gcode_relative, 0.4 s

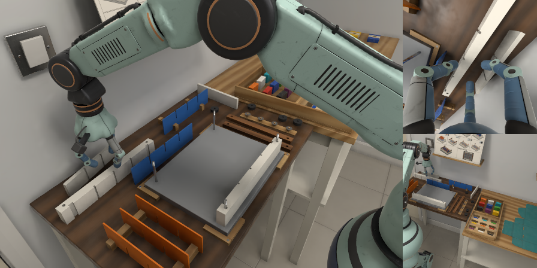R 616 147 77, 1 -4 -100, 100 1 1, 50, tips 0 -33 146, 28 17 147, -28 17 147. Base. Camera 115 436 554, 46 -65 -61, -82 -57 -2

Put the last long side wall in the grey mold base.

G91 G1 X-1.7 Y5.2 Z-2.6 A1.5 B0.3 C0.0 S49.7
